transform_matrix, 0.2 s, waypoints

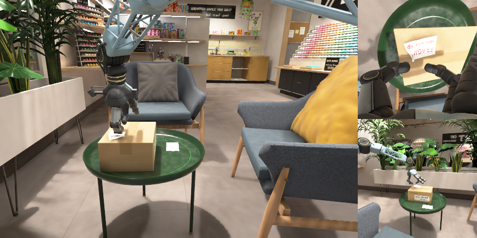R 977 2 556, 15 -17 -97, 63 -75 22, 33, tips 0 -29 158, 30 124 158, 0 27 160, -30 116 165. Camera 321 437 815, 63 -73 -28, -75 -66 2
matrix: 0.766 0.626 0.149 0.977 0.643 -0.747 -0.167 0.002 0.007 0.224 -0.975 0.556; gripper: 0.033; thumb: 0.000 -0.029 0.158; index: 0.030 0.124 0.158; middle: 0.000 0.027 0.160; ring: -0.030 0.116 0.165

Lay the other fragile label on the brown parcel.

matrix: 0.725 0.683 0.089 0.962 0.689 -0.718 -0.096 -0.089 -0.002 0.131 -0.991 0.561; ring: -0.030 0.121 0.160
